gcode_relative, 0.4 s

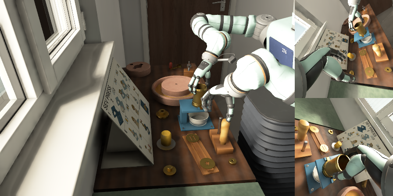R 451 46 171, -1 -1 -100, 85 52 -1, 56, tips 13 5 104, 18 74 105, 3 73 105. L 466 332 251, 0 0 -100, -58 81 0, 58, tips 13 -4 105, 18 -74 106, 4 -75 105. Base. Camera 668 903 661, 0 -86 -52, -100 3 -5

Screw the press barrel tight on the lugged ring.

T1 G91 G1 X-0.3 Y-0.8 Z-0.7 A0.2 B-0.1 C43.6 S56.8
T2 G91 G1 X0.0 Y0.0 Z0.0 A0.0 B0.0 C0.0 S58.4
